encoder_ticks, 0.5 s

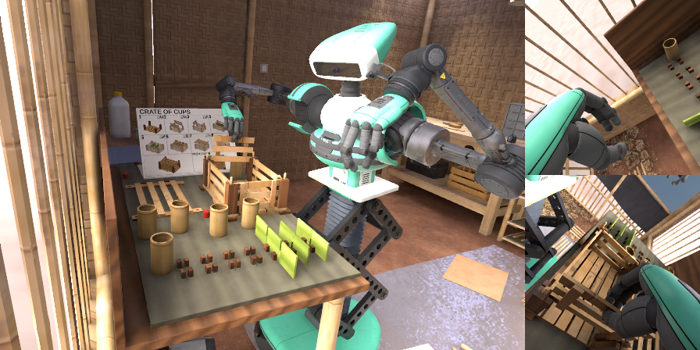R joints 88 105 -70 126 132 -78 -68, 317 -305 213, 7 2 -100, 4 100 3, 1, tips 15 39 123, 22 55 122, 5 55 125, -10 40 66, -21 39 60. L joints -22 80 70 120 89 -95 21, 385 406 335, 0 0 -100, -100 1 0, 24, tips 15 -27 125, 23 -67 125, 6 -66 125, -10 -40 66, -21 -39 59. Torso joints 241. Base. Camera 870 859 512, -48 -81 -32, -87 49 8
3046,3237,1248,3480,3549,1160,1272,1,15,39,123,22,55,122,5,55,125,-10,40,66,-21,39,60,1795,2963,2845,3419,3057,971,2285,24,15,-27,125,23,-67,125,6,-66,125,-10,-40,66,-21,-39,59,241,0,0,2048

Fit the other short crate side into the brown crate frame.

2989,3193,1204,3444,3515,1191,1253,0,15,56,117,21,49,120,4,48,122,-10,40,66,-21,40,60,1795,2964,2845,3418,3057,971,2285,24,15,-27,125,23,-66,125,6,-66,125,-10,-40,66,-21,-39,59,241,0,0,2048
